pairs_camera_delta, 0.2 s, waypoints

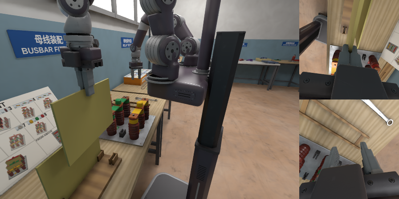R -108 -175 1107, -2 92 39, 87 -17 46, 47. L -186 -26 418, -1 92 38, -97 -11 24, 5. Base. Camera 1351, 1 -92 -39

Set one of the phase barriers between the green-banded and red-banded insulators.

R: position x=+0 y=+0 z=+0 rotation rx=-0.1 ry=+0.0 rz=+0.0 | L: position x=-9 y=-54 z=+37 rotation rx=+0.4 ry=-0.1 rz=+0.2 grip=-5 | base forward=+0 left=+0 turn_left=+0.0
